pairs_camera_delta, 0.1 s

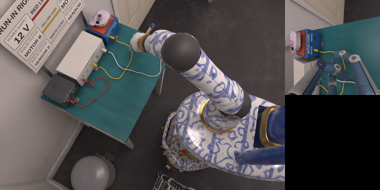R -42 -270 1066, -30 -27 91, 39 84 38, 21, tips 0 28 102, 12 7 146, -12 7 147. Base. Camera 1021, -2 -32 -95

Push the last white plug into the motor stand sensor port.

position x=+26 y=+13 z=-5 rotation rx=+0.4 ry=+3.6 rz=+9.3 thumb thumb_x=+0 thumb_y=+0 thumb_z=+1 index index_x=+0 index_y=+0 index_z=-1 middle middle_x=+0 middle_y=+0 middle_z=+0 | base forward=+0 left=+0 turn_left=+0.0
